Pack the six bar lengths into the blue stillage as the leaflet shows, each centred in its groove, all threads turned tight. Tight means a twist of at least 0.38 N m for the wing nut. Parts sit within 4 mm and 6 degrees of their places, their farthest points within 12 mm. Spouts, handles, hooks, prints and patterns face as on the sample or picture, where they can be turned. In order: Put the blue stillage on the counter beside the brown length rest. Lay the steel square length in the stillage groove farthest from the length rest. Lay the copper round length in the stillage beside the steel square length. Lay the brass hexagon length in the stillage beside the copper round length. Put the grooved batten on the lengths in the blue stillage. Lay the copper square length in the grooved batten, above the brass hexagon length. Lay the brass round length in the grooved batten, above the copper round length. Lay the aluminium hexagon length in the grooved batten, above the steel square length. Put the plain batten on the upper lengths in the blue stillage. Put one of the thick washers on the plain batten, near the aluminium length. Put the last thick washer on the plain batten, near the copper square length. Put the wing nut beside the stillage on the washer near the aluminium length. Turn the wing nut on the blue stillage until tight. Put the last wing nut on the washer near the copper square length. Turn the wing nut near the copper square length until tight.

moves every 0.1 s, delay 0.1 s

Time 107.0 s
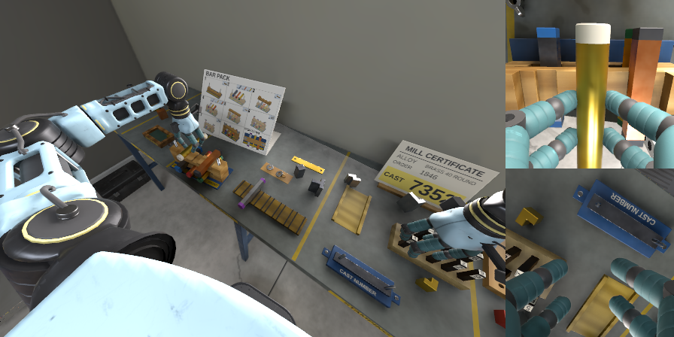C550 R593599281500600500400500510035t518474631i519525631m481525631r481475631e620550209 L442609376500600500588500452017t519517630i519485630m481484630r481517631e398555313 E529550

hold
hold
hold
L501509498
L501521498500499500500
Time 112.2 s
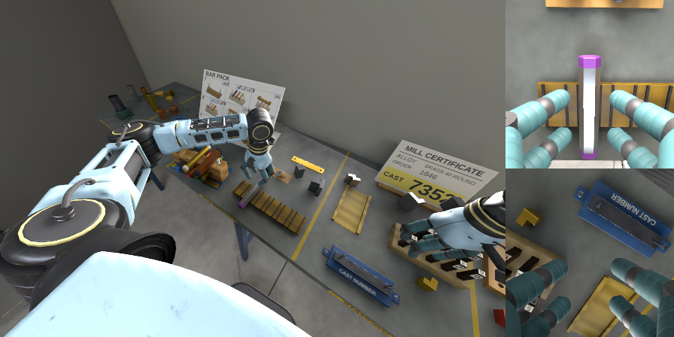C549 R593599281500600500400500510035t518474631i519525631m481525631r481475631e620550209 L503621347500600500580500440032t519524631i519476631m481476631r481524631e429568331 E529550

hold
hold
L499499500
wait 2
L495507494501500501500e499498500
L491516488503500503500
L487526483504500505500
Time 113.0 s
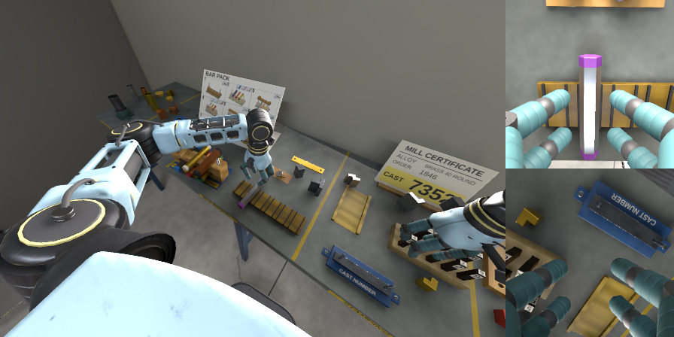C549 R593599281500600500400500510035t518474631i519525631m481525631r481475631e620550209 L503622347499600501580501440032t519524631i519476631m481476631r481524631e428568331 E529550

L486531481504500506500
L490532485
L494529491502500503500
L497525496
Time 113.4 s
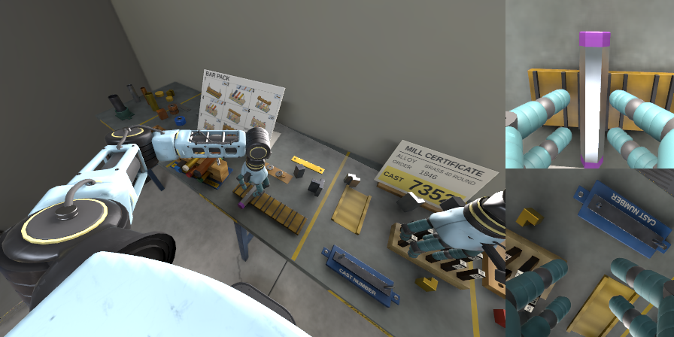C549 R593599281500600500400500510035t518474631i519525631m481525631r481475631e620550209 L499632342494600505580508440032t519524631i519476631m481476631r481524631e427570330 E529550

L499520498
L499512499
L499505499
Lt500496500i500506499m500504500
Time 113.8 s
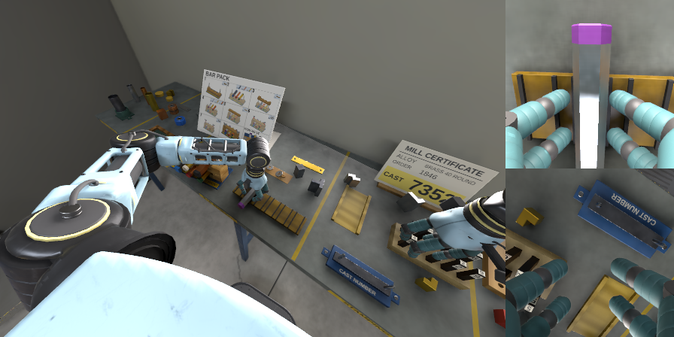C549 R593599281500600500400500510035t518474631i519525631m481525631r481475631e620550210 L499638341493600505580509440031t519523631i519476631m481476631r481523631e427573329 E529550

hold
Lt500499501i500505500
Lt500502500i500499500m500504500
L498502500500500500500i500499500m500504500
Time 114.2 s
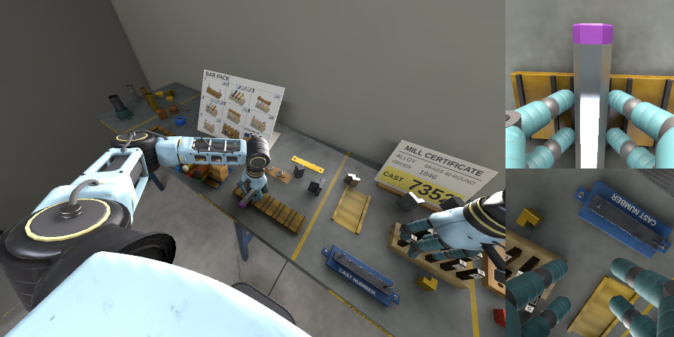C549 R593599281500600500400500510035t518474631i519525631m481525631r481475631e620550210 L499638342493600505580509440026t519522631i519480631m481479631r481523631e427573329 E529550

Lm500504500
Lt500494499i500510497m500507498r500492498
Lt500493499i500511497m500507498r500490498
Lt500492498i500511497m500508497r500489497
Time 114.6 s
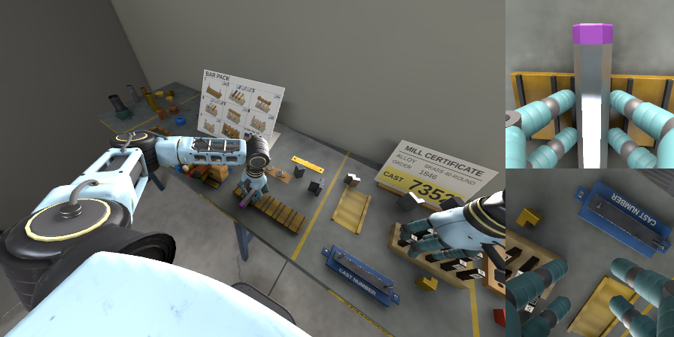C549 R593599281500600500400500510035t518474631i519525631m481525631r481475631e620550210 L499638342493600505580508440024t519522630i519482630m481482631r481523630e427573329 E529550

Li500510497m500509497r500489497
Lt500492498i500511496m500511496r500488497
Lt500491497i500512495m500512495r500487496
Li500514495m500513495r500486496
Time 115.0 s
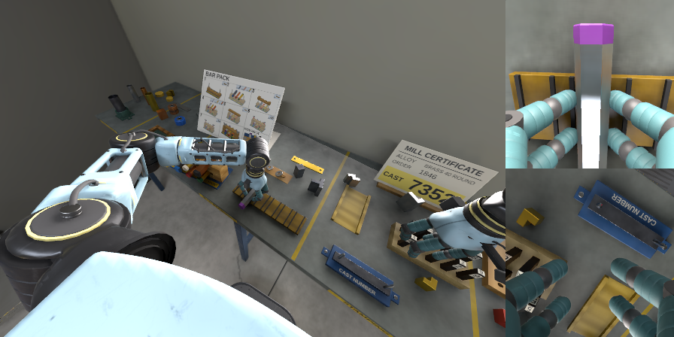C549 R593599281500600500400500510035t518474631i519525631m481525631r481475631e620550210 L499638341493600505580508440022t519521630i519483630m481483631r481521630e427573329 E529550

Lt500490497i500515494m500514494r500484495
Lt500489497i500516494m500516494r500483495
L498494500i500517493m500517493r500482494
L498482500t500488496i500518492m500518492r500481493
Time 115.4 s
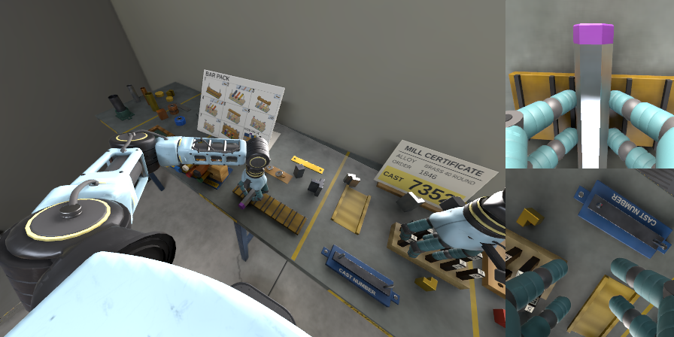C549 R593599281500600500400500510035t518474631i519525631m481525631r481475631e620550210 L499638341493600505580508440021t519520630i519483630m481483630r481521630e427573329 E529550

L497464501t500487496i500520492m500519492r500480493
L496448501i500521491m500521491r500479492
L490438505t500486495i500522490m500522490r500478491
L481437510500499500500t500485495i500524489m500523489r500477491e484474500
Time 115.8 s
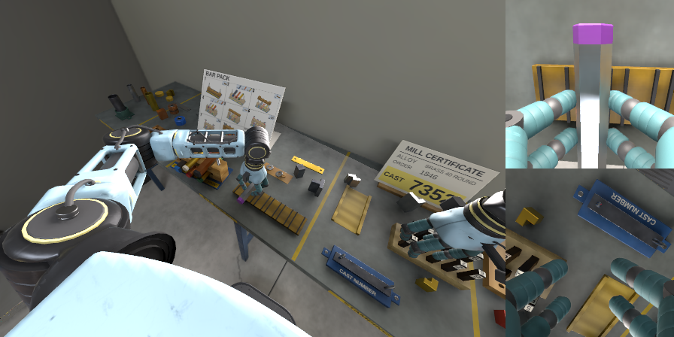C549 R593599281500600500400500510035t518474631i519525631m481525631r481475631e620550209 L498626342493600505580509440021t519520630i519483630m481483630r481520630e426570329 E529550

L468445518499498499500t500485494i500525488m500524488r500476490e474474494
L456457524499497499500t500484494i500526487m500525487r500475489e467477488
L447470530499497499500t500483493i500527486m500527486r500474488e461479482
L442482533499497499500e461485478
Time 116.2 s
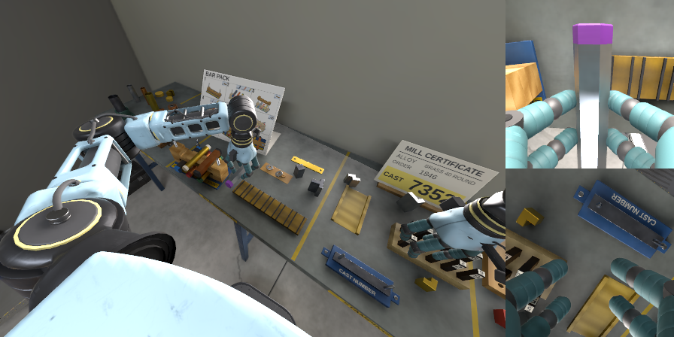C549 R593599281500600500400500510035t518474631i519525631m481525631r481475631e620550209 L487609348494600505581507442020t519519630i519483630m481483630r481520630e418562328 E529550

L440490534499497499500t500482493i500529485m500529485r500472487e465488477
L439495534499496499500i500530483m500530483r500471486e469489477
L439498534499496498500t500481492i500531482m500531482r500470485
L439499535499496498500t500480492i500532482m500532482
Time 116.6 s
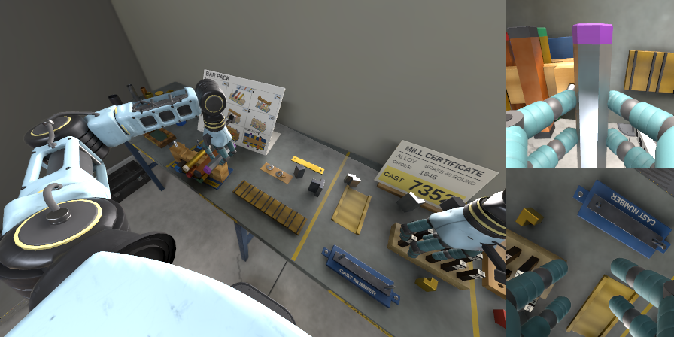C549 R593599281500600500400500510035t518474631i519525631m481525631r481475631e620550209 L468606360496600503583505445020t519519630i519483630m481483630r481519630e406557320 E529550

L439499535499496498500t500479491i500533481m500533481r500469484
L439499535i500534480m500534480r500468483
L440500534500497499500t500478491i500535479m500535479r500467482
L441501533500497499500t500478490i500536478m500536478r500466481
